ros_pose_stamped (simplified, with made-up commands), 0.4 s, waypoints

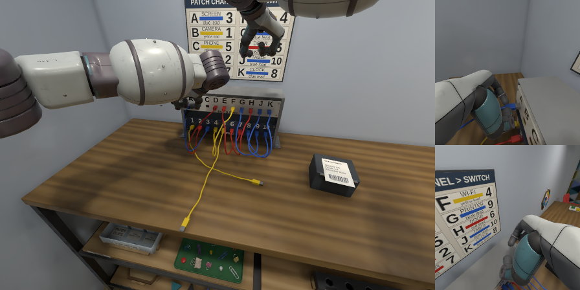R 910 -193 371, 54 9 -84, 18 -98 1, 14, tips 24 34 133, 26 82 135, 9 55 92. L 956 56 176, 52 -7 -85, -17 -98 -3, 2, tips 26 -41 133, 27 -70 136, 9 -55 79. Base. Head -5 34. Camera 264 -7 456, 83 -7 -56, -9 -100 0
right_pose: {position: {x: 0.9095, y: -0.1927, z: 0.3708}, orientation: {x: -0.955, y: -0.086, z: -0.282, w: 0.020}}
right_gripper: {position: 0.0140}
right_thumb: {thumb_x: 0.0241, thumb_y: 0.0341, thumb_z: 0.1331}
right_index: {index_x: 0.0256, index_y: 0.0824, index_z: 0.1352}
right_middle: {middle_x: 0.0089, middle_y: 0.0546, middle_z: 0.0925}
left_pose: {position: {x: 0.9558, y: 0.0555, z: 0.1763}, orientation: {x: 0.958, y: -0.086, z: 0.275, w: 0.011}}
left_gripper: {position: 0.0017}
left_thumb: {thumb_x: 0.0258, thumb_y: -0.0406, thumb_z: 0.1334}
left_index: {index_x: 0.0271, index_y: -0.0699, index_z: 0.1360}
left_middle: {middle_x: 0.0090, middle_y: -0.0555, middle_z: 0.0792}
base: {forward: 0.0000, left: 0.0000, turn_left: 0.000}
head: {pan: -0.086, tilt: 0.592}

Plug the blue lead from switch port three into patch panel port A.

right_pose: {position: {x: 0.9097, y: -0.1929, z: 0.3706}, orientation: {x: -0.955, y: -0.086, z: -0.282, w: 0.020}}
right_gripper: {position: 0.0146}
right_thumb: {thumb_x: 0.0241, thumb_y: 0.0336, thumb_z: 0.1333}
right_index: {index_x: 0.0253, index_y: 0.0824, index_z: 0.1352}
right_middle: {middle_x: 0.0089, middle_y: 0.0546, middle_z: 0.0926}
left_pose: {position: {x: 0.9600, y: 0.0542, z: 0.1755}, orientation: {x: 0.958, y: -0.086, z: 0.275, w: 0.012}}
left_gripper: {position: 0.0000}
left_thumb: {thumb_x: 0.0271, thumb_y: -0.0541, thumb_z: 0.1273}
left_index: {index_x: 0.0296, index_y: -0.0569, index_z: 0.1290}
left_middle: {middle_x: 0.0089, middle_y: -0.0560, middle_z: 0.0791}
base: {forward: 0.0000, left: 0.0001, turn_left: 0.000}
head: {pan: -0.085, tilt: 0.592}
